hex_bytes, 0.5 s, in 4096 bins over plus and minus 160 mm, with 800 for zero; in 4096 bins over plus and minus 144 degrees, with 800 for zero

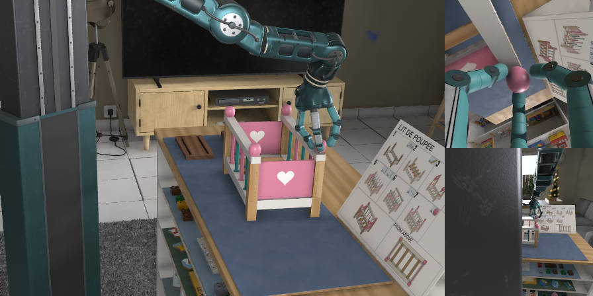R 271 585 1552, 21 96 -18, 73 -28 -63, 33, tips 0 -25 152, 21 12 152, -22 12 152. Base. Camera 795, 1 36 93, 100 -4 0

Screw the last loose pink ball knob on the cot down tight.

7EE8038007FE8EF4BFC388007F38018128058017EB80C800800800800
